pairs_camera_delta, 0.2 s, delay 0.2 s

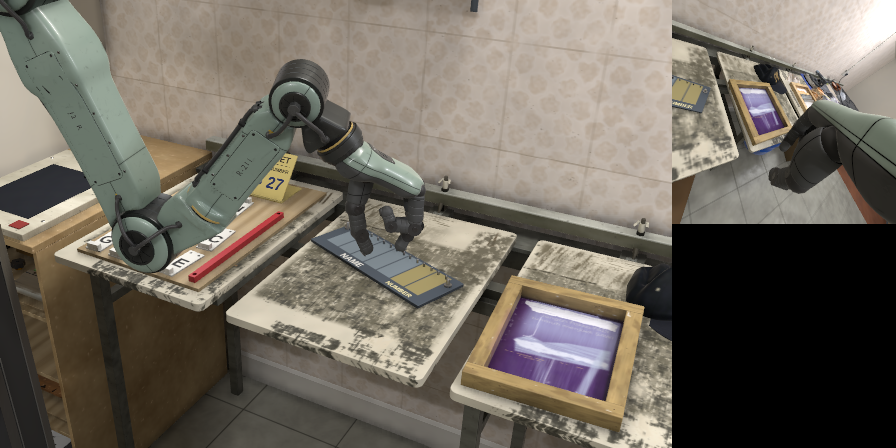R 73 26 1076, 1 91 40, 99 -8 15, 19, tips 20 28 149, 21 79 150, 8 53 90, -13 48 80. Base. Camera 800, 1 -89 -46

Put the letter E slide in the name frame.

position x=-36 y=-28 z=+90 rotation rx=-0.3 ry=-0.6 rz=-0.5 grip=-19 thumb thumb_x=+1 thumb_y=+14 thumb_z=-3 index index_x=+1 index_y=-13 index_z=-3 middle middle_x=+0 middle_y=+0 middle_z=-2 ring ring_x=+0 ring_y=+0 ring_z=-2
